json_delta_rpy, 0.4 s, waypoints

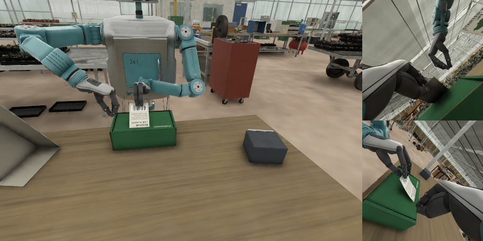R 561 -112 969, 4 17 -98, 24 95 18, 0, tips 15 43 124, 22 52 126, 4 53 124. L 481 -16 962, 86 -2 -50, -50 6 -86, 0, tips 16 -40 124, 22 -51 125, 4 -50 125. Base. Camera 1201 30 1287, -86 16 -49, 17 99 3

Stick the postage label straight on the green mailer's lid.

{"right": {"position": {"x": -1.3, "y": 18.4, "z": -9.0}, "rotation": {"roll": 0.0, "pitch": 0.0, "yaw": 1.9}, "thumb": {"thumb_x": 1.2, "thumb_y": 4.4, "thumb_z": -0.6}, "index": {"index_x": -0.9, "index_y": -3.9, "index_z": -1.8}, "middle": {"middle_x": 0.0, "middle_y": -0.1, "middle_z": -0.1}}, "left": {"position": {"x": -6.0, "y": -0.2, "z": -14.6}, "rotation": {"roll": 0.0, "pitch": 0.0, "yaw": -0.1}, "thumb": {"thumb_x": 1.1, "thumb_y": -15.3, "thumb_z": -5.9}, "index": {"index_x": -1.4, "index_y": 11.0, "index_z": -5.5}, "middle": {"middle_x": 0.7, "middle_y": 7.0, "middle_z": -3.7}}, "base": {"forward": 0.1, "left": 0.5, "turn_left": 0.0}}
